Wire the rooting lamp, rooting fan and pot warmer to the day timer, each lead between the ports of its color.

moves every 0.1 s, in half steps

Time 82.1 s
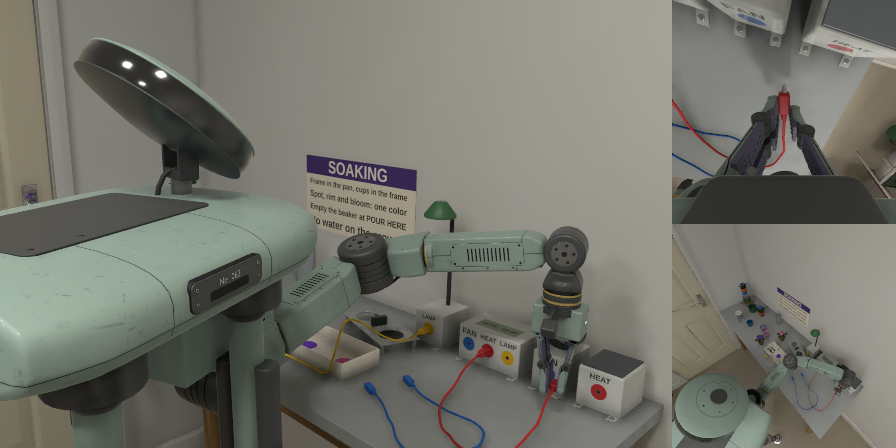C513 R599629505500600500582500443013e515584534

R569516476501534499500
R552522497500526497500
R538524511500518497500
R519516515
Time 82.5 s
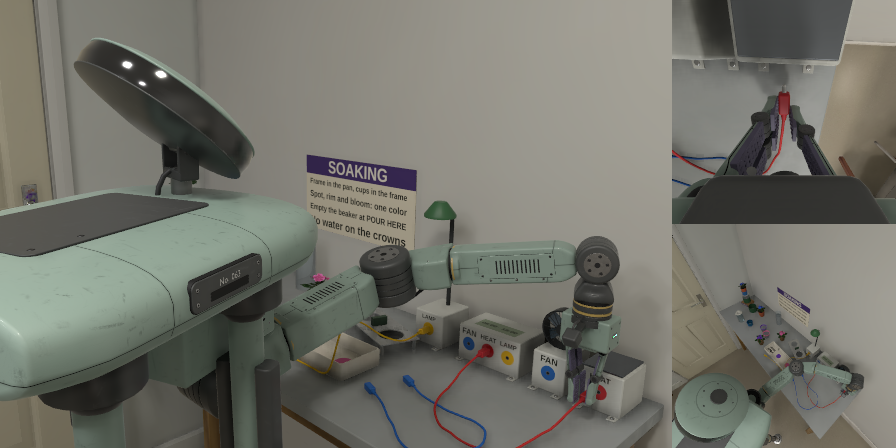C513 R610633503501600501570500428013e523587526

R508506506
hold
hold
R500502500500502500500
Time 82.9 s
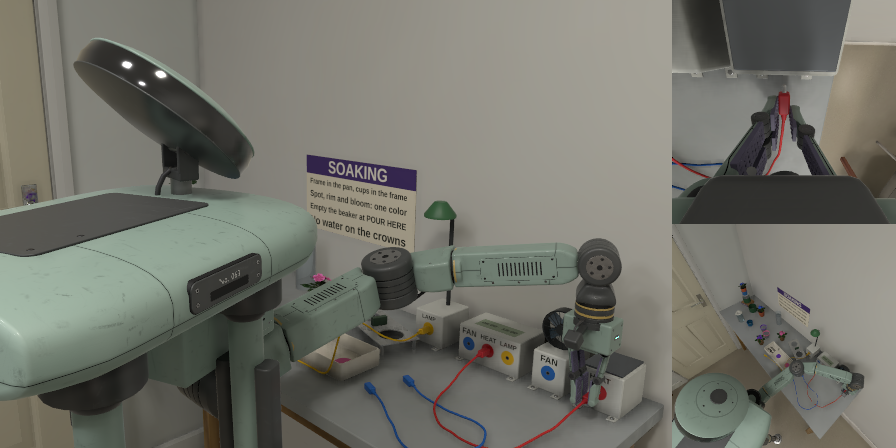C513 R611634504501600501569500428013e524587526

hold
R500500500500500500500
hold
R506502506
R510504510
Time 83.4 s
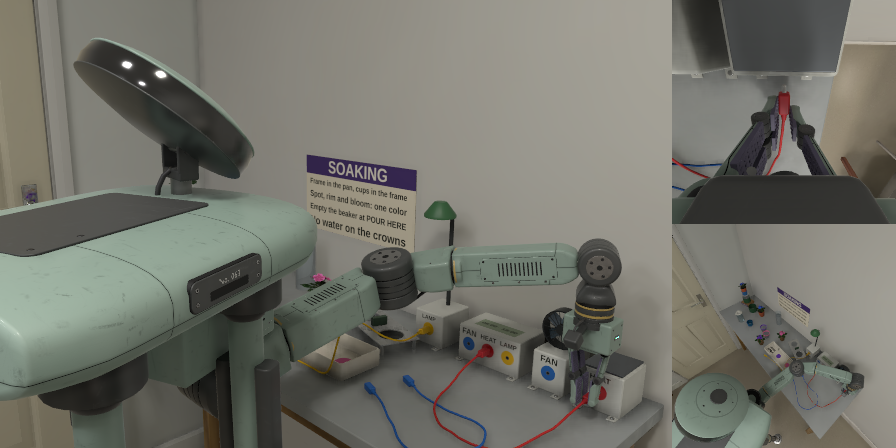C513 R612634504502600501569500427013e524588526

R511504512
R511502512
R510500510
R511500509
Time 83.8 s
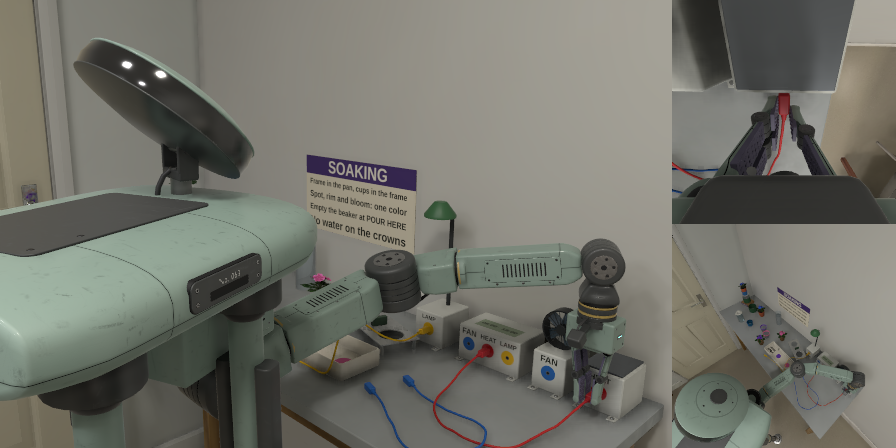C513 R614635507501600501569500427013e526588524

R511500509501500499500
R514500512503500497500
R517502517
R519502520504500496500
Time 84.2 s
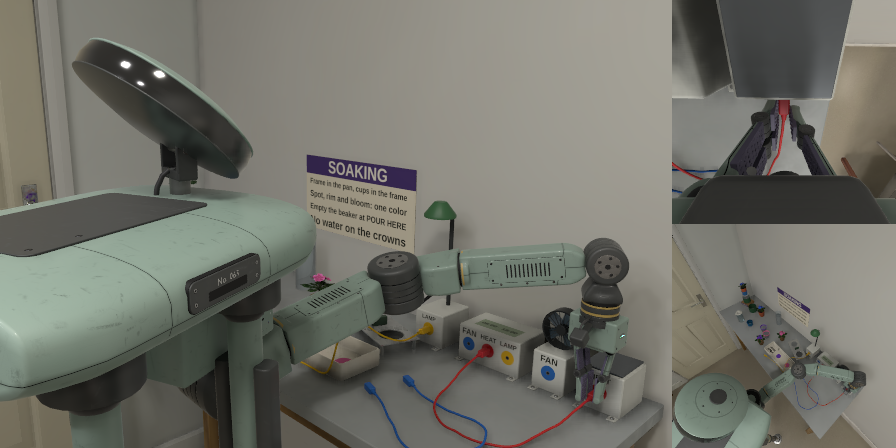C513 R615635508501600501569500427013e527589522

R521502519
R519502517504500493500
hold
hold
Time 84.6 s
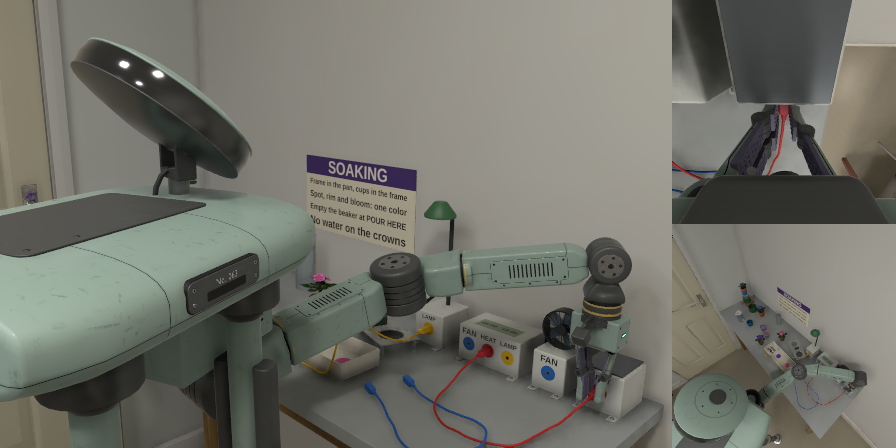C513 R616634508500600501568501427013e528589521

R508502509503500494500
R500500500502500496500
R497498500500500497500
hold
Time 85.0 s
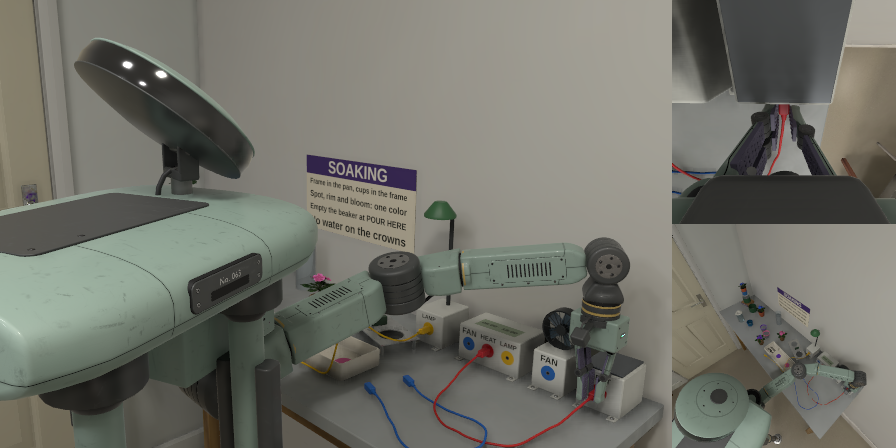C513 R616635508501600501568500427013e527588522

hold
R500498500500500500516
hold
hold
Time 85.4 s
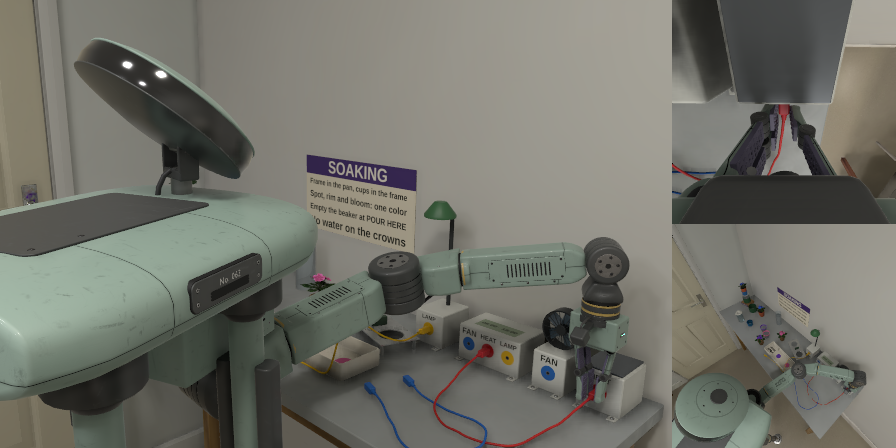C513 R616634508501600501568500427017e527588522

R499500499
hold
hold
R500498500
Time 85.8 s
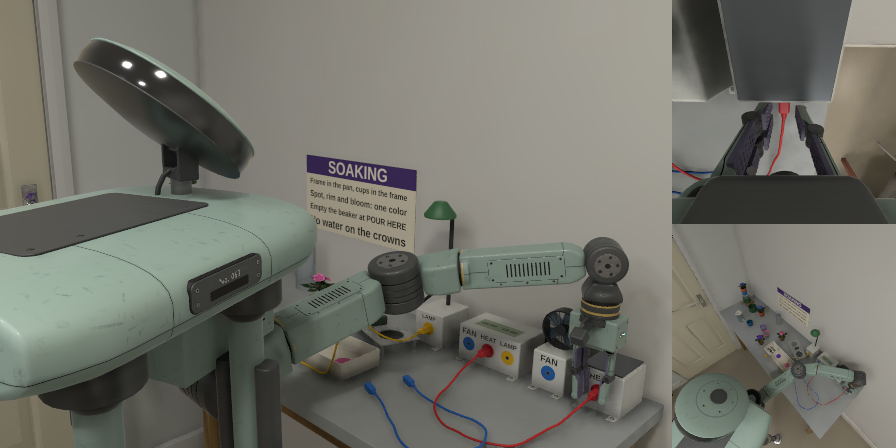C513 R615634508501600501568500427029e527588522

R492482494
R479464492499496501500
R452460502499484501500
R429470515499472501500
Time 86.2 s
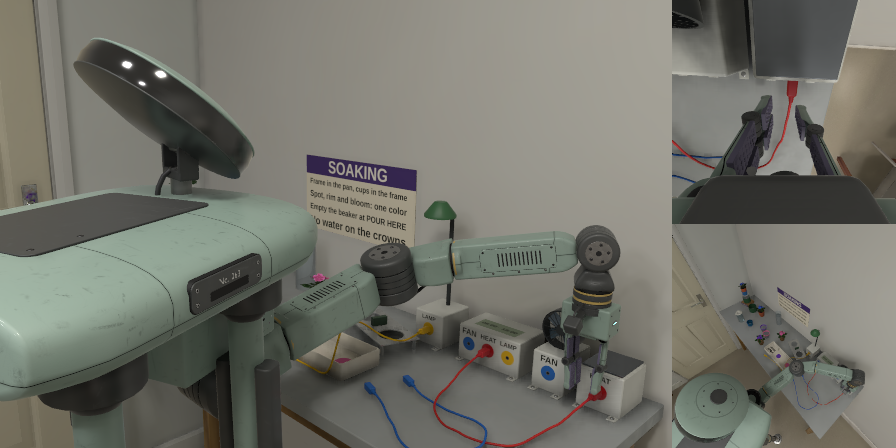C513 R609628508501600501573500432029e524585525

R414486529499464501500
R411496535499460501500
R410500536499460501500
R411500535499460501500
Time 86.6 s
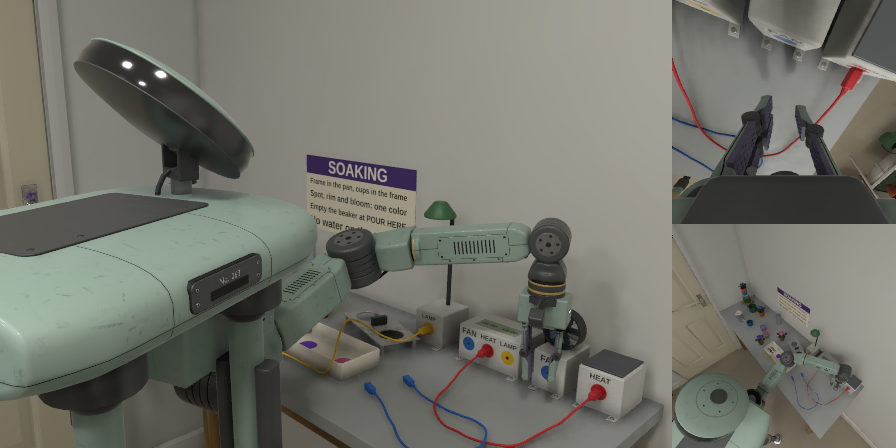C513 R591627514501600500589499454029e508582540

R411500535499460501500
R410502536499460501500
R414502535499460501500
R414502535499460501500
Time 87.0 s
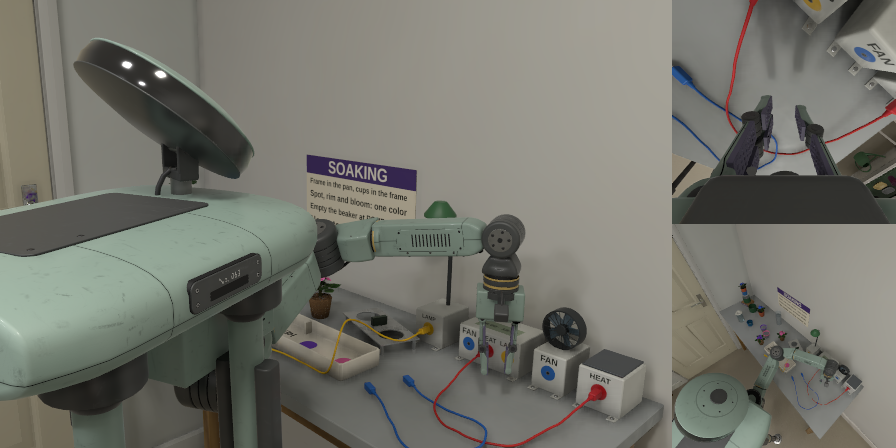C513 R573627522501600500598499481029e490580550

R414500535500460503500
R410500536500460503500
R410502536499460501500
R410504536499460501500
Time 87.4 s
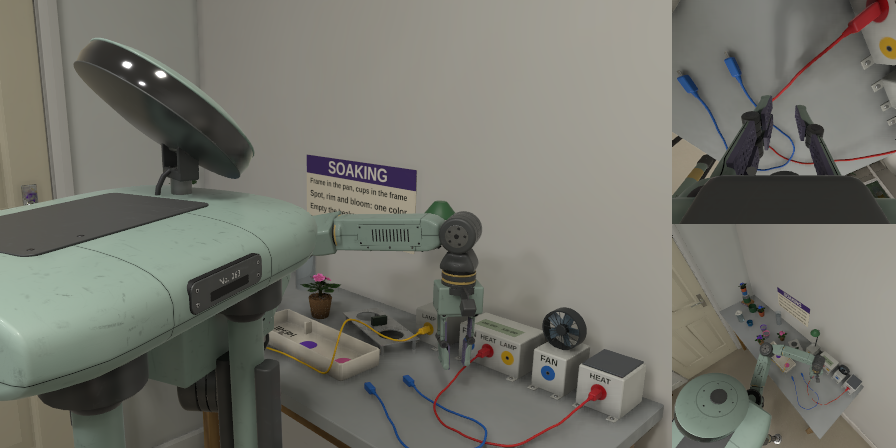C513 R554627529501600500600499510029e471578555

R414508535499460501500
R419514533499462501500
R434522527499470501500e428498500
R454526519499480501500
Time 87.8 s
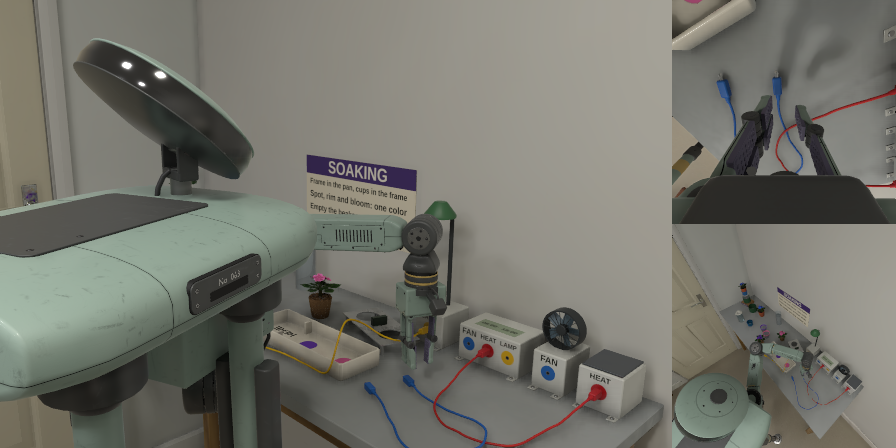C513 R539631535501600500594500534029e453578557

R476520509501490501500
R491510505
R499502501
R500500500499500501500
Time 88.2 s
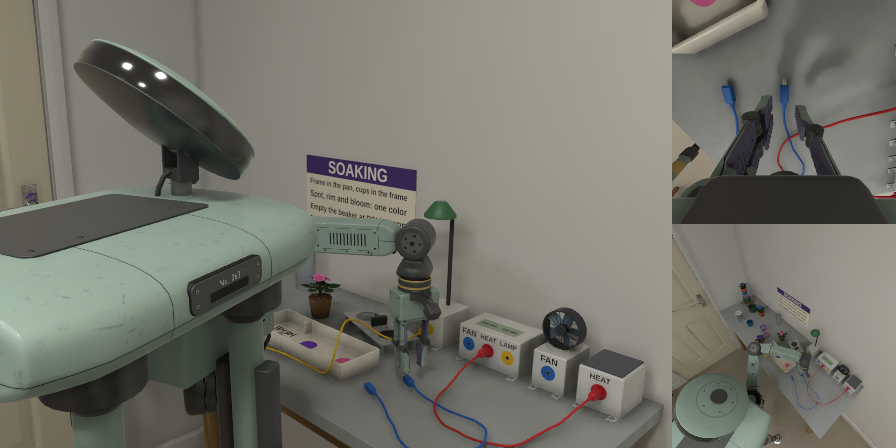C513 R537633536500600500593500536029e449578557

hold
hold
R500514500
R500526500
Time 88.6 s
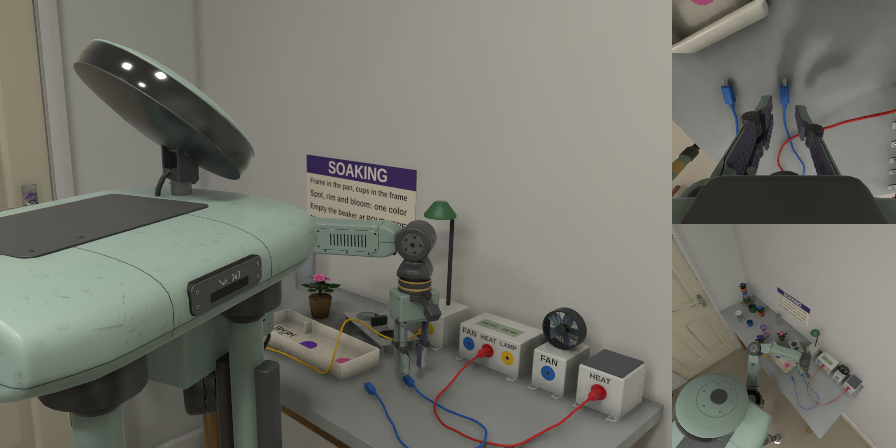C513 R537634536500600500593500536029e449579557

R501536499
R501538499
R501532501
R500526500
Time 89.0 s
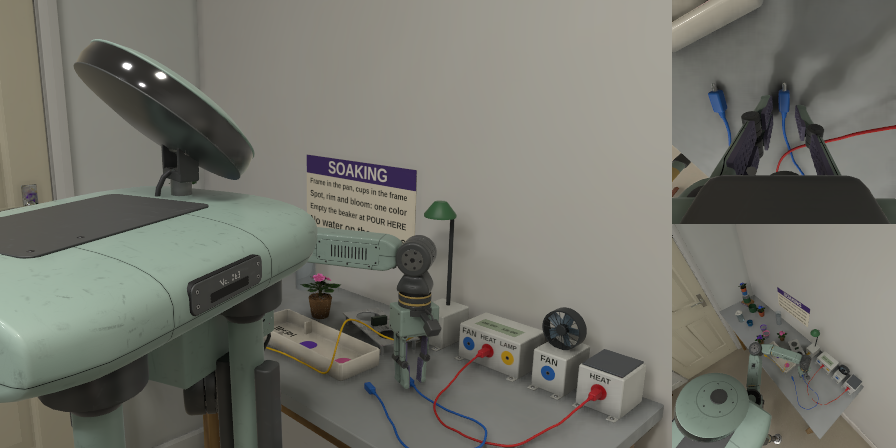C513 R537641536500600500593500536029e450582558

R500514500
hold
hold
R500500500500498500471
hold
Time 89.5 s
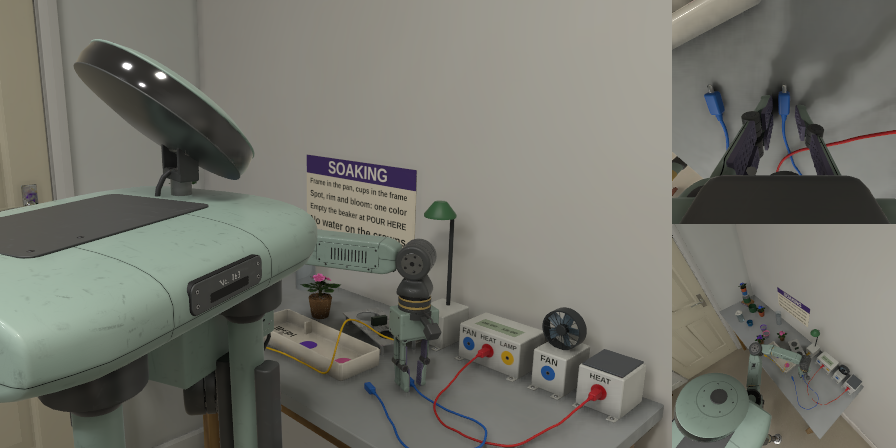C513 R537643536500600500593500537027e450583558

hold
hold
hold
hold
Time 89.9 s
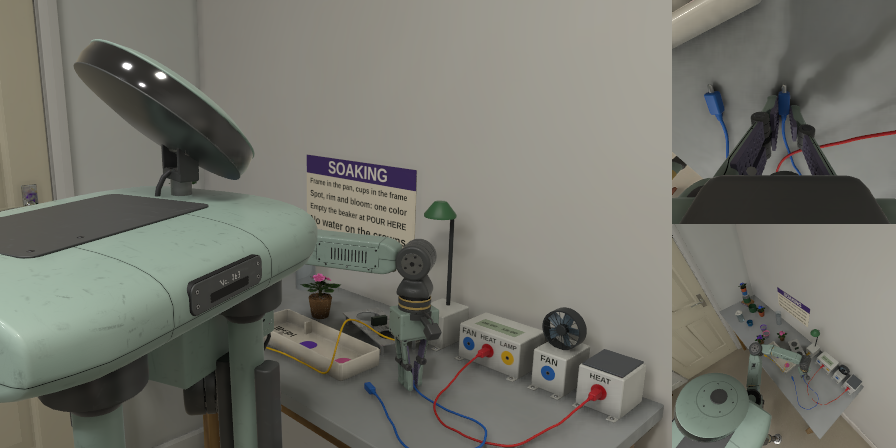C513 R537643536500600500593500537013e450583558

R500496500500502500500
R500478500500506500500
R503458500500512500500
R513442496500522500500
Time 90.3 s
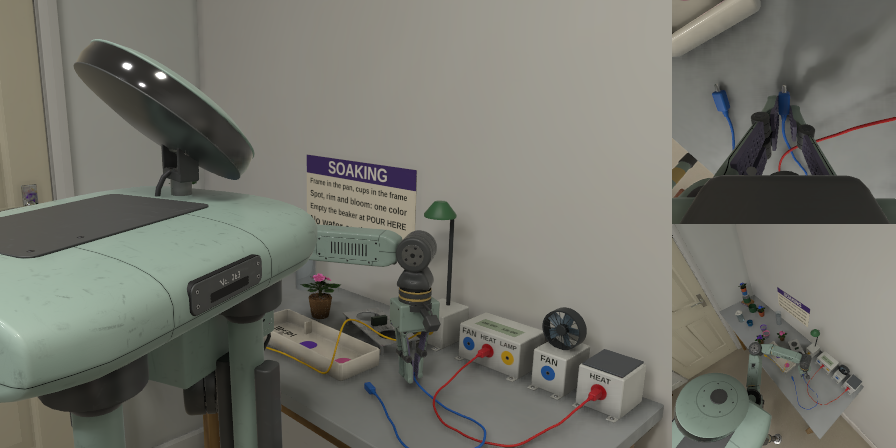C513 R538637536500600500595500531013e450581558

R527436491500530500500
R544452486500536500500
R557476482500538500500
R568492479503538500500
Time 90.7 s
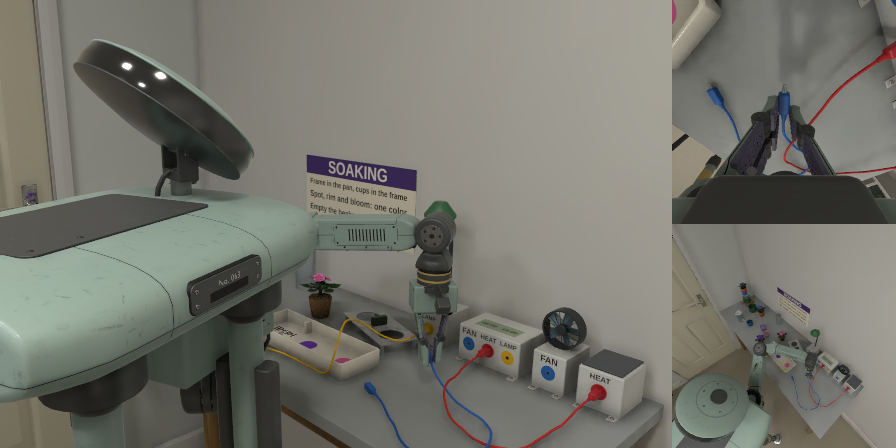C513 R547629533500600500600500506013e459579557

R571500479503538500500
R571500476501538499500
R568500479500538497500
R568500479501538499500
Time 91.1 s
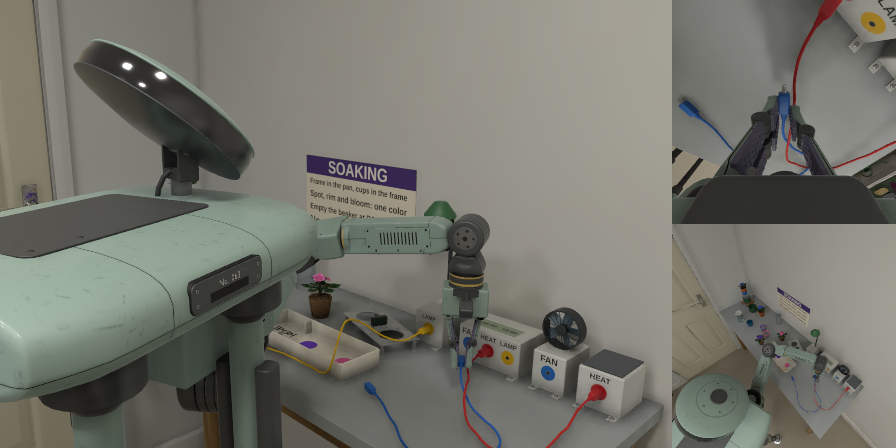C513 R562628528500600500598500479013e475580555

R570500478501538499500
R571500476501538499500
R570500478501538499500
R570500478501538499500
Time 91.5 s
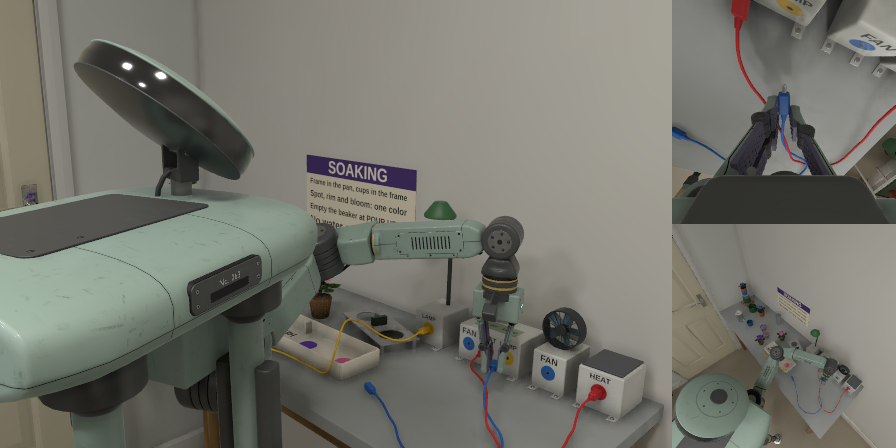C513 R576628524500600501588501453013e490582551

R571502479500538497500
R570508483500538497500
R565514493501536499500
R552522503500528500500
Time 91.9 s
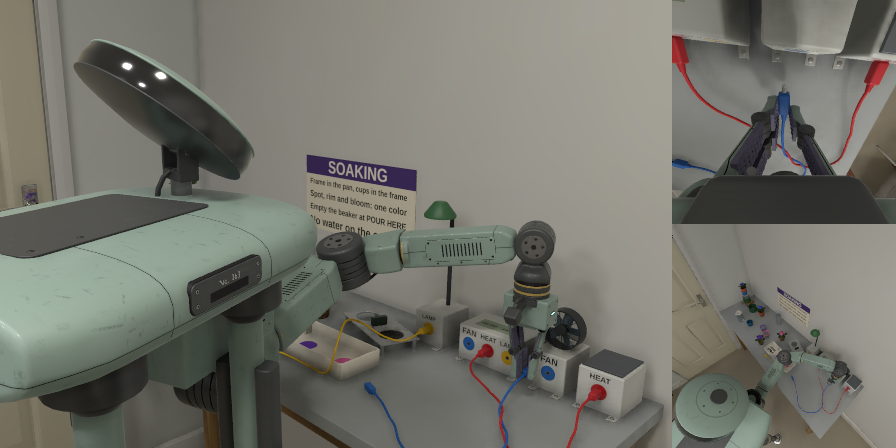C513 R590630521501600501573500432013e503585544

R536528512500518500500
R518522513501510499500
hold
hold
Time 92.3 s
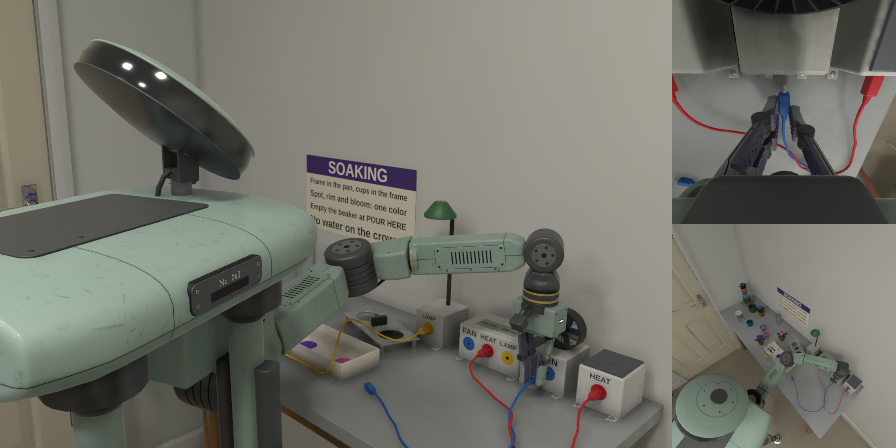C513 R594634523501600502568500427013e506587543

R500500500
hold
hold
R504502504
R510502510
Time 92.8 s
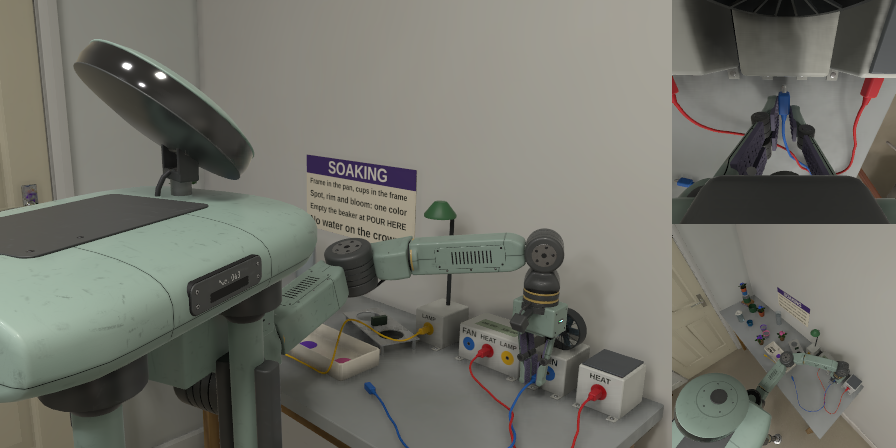C513 R594634523501600502569500427013e507588543

R511502512
R510502510
R510500510
R510500510
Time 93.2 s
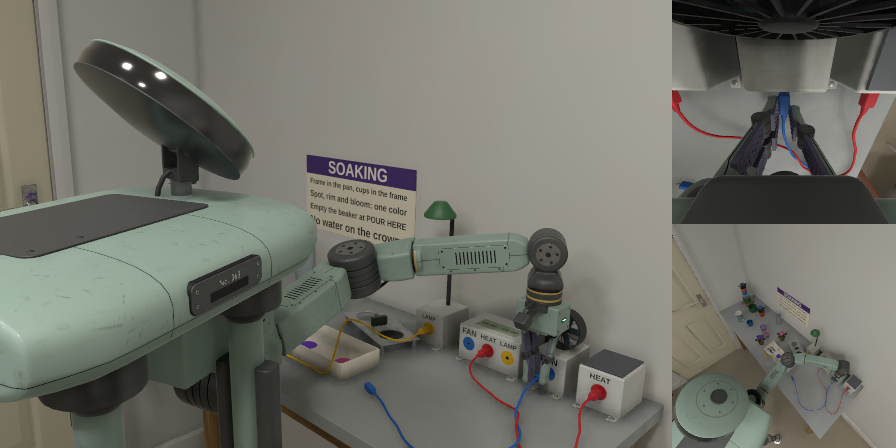C513 R597634525501600501569500427013e508588542

R512500510
R514500512500500497500
R515500516503500494500
R517500517
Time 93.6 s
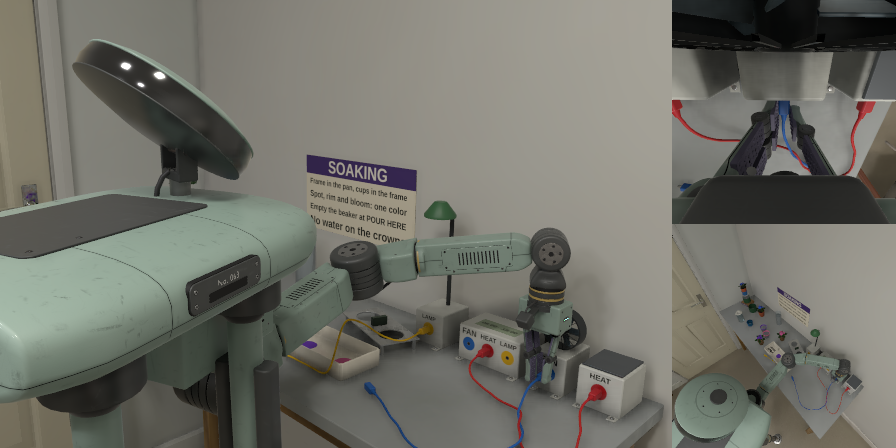C513 R598635526501600501568500427013e509589541

R518500519506500494500
R517500517
R515500516
hold
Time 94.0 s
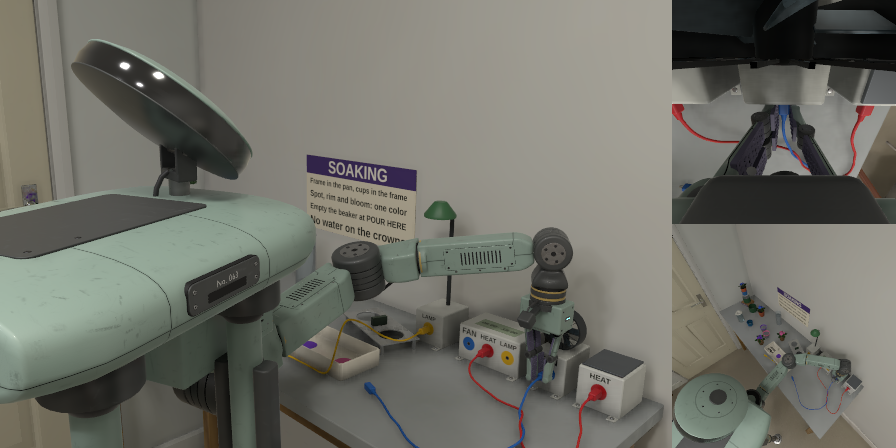C513 R598635527500600501568500427013e510589540

hold
R507500507503498494500
R500500500502498496500
R499500499501500499500
hold
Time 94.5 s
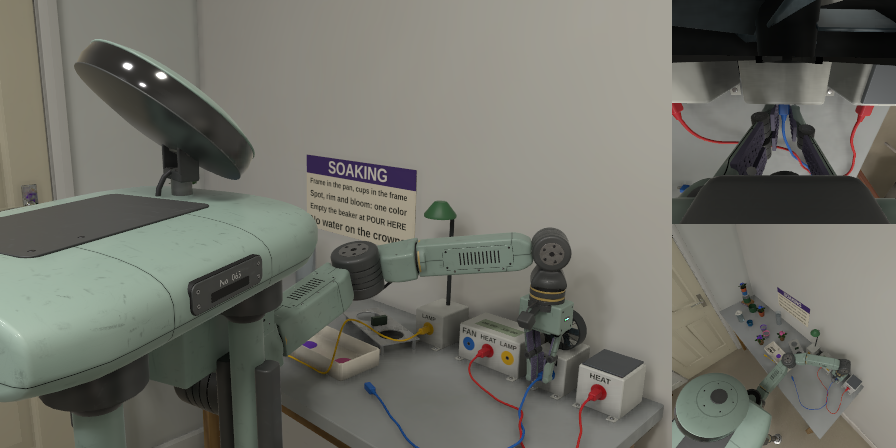C513 R598635527501600501569500427013e510588541

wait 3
R499498499
hold
hold
R497498497500500500516
hold
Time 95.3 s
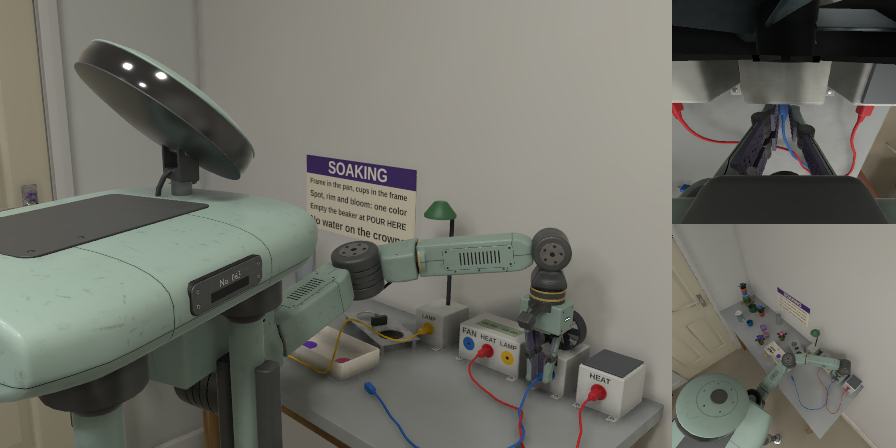C513 R598635527501600501569500427013e510588541

hold
R500500500
hold
hold
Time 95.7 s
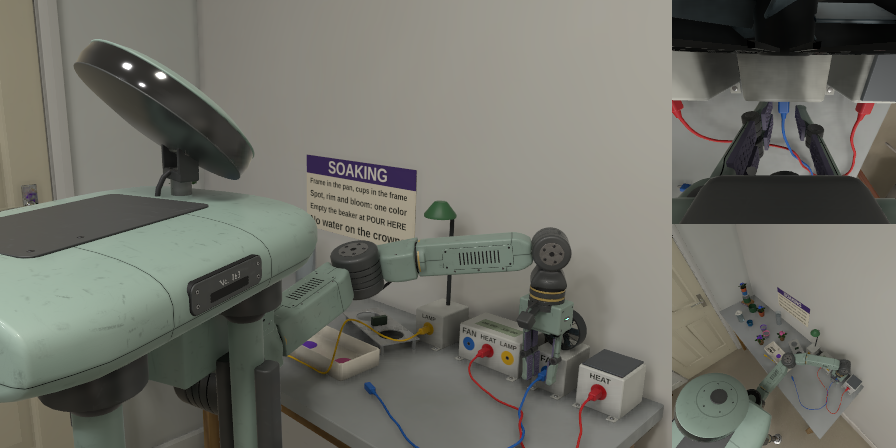C513 R598634526501600501569500427029e509588541

R496490496
R488472490499498501500
R466462491499492501500
R438466493499478501500
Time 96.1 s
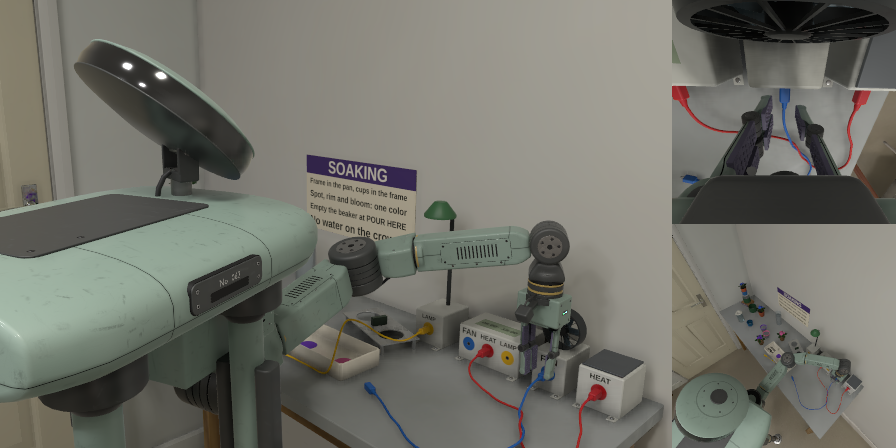C513 R595630525500600501570500429029e508586541

R418478498497468500500
R409490501497462500500
R408498502499460501500
R409500503499460501500
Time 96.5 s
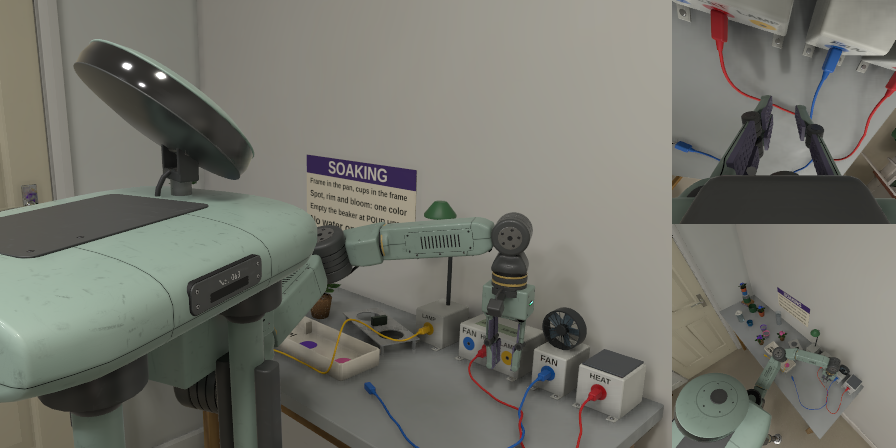C513 R577627525501600500586499448029e492583550

R409500503499460501500
R408502505499460501500
R409502503499460501500
R409500503499460501500
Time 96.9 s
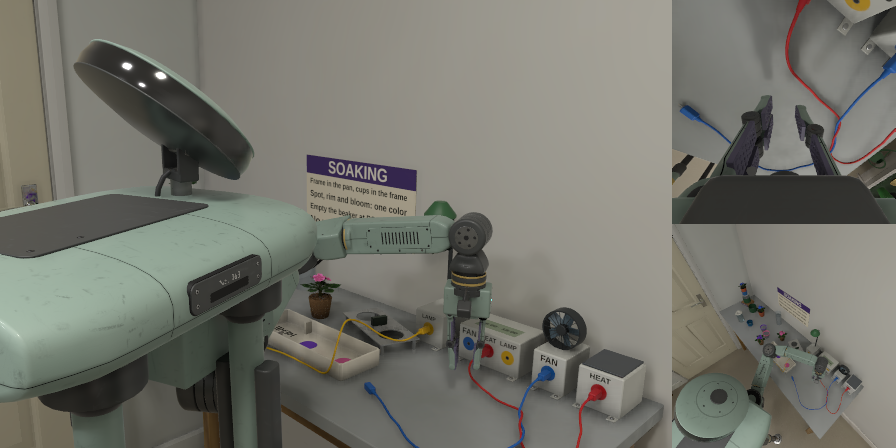C513 R559627526501600500597499474029e474580555

R408500505499460501500
R408500505499460501500
R409500503499460501500
R409502503500460503500
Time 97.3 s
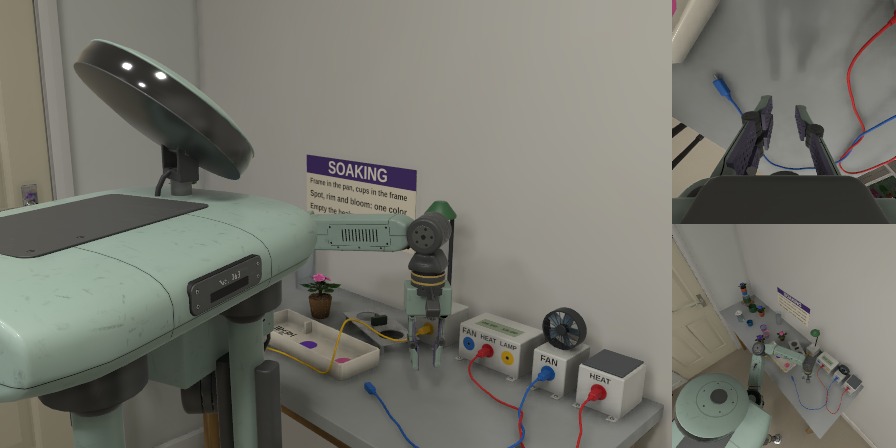C513 R540627526501600500600499503029e455578557

R409504503499460501500
R411510505499460501500
R422518505499466501500
R439528503499474501500
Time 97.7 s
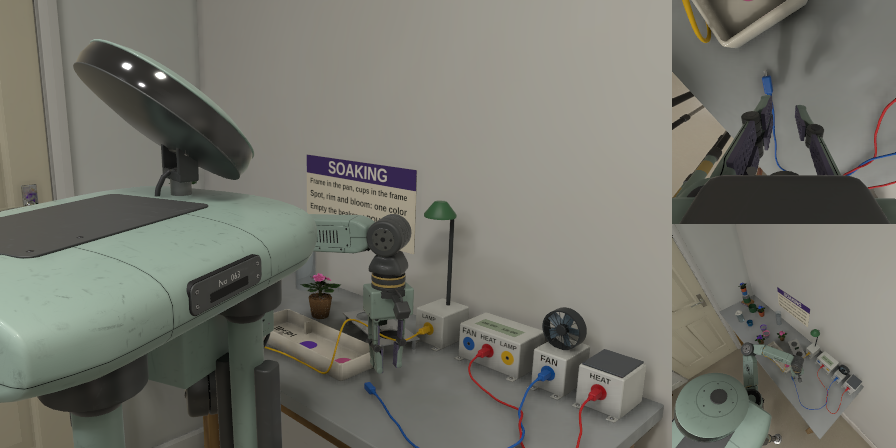C513 R522629527501600500596499529029e436578555

R460526502499482501500
R482514501
hold
hold
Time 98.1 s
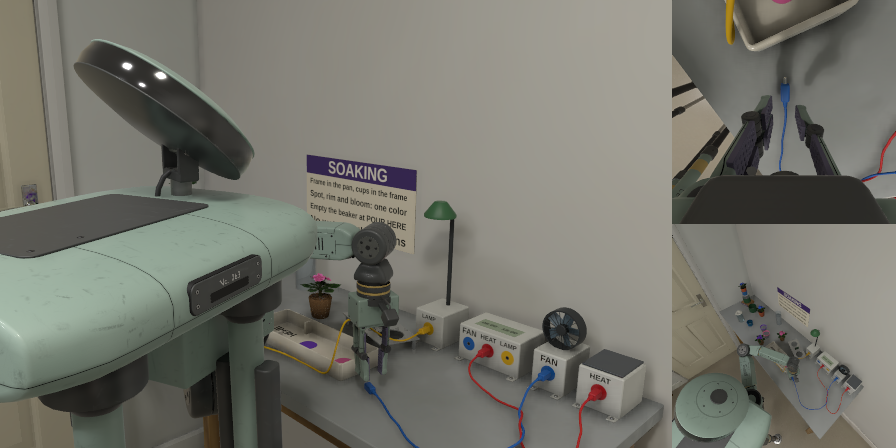C513 R517632527500600500593500537029e430579554

hold
hold
hold
R501502501
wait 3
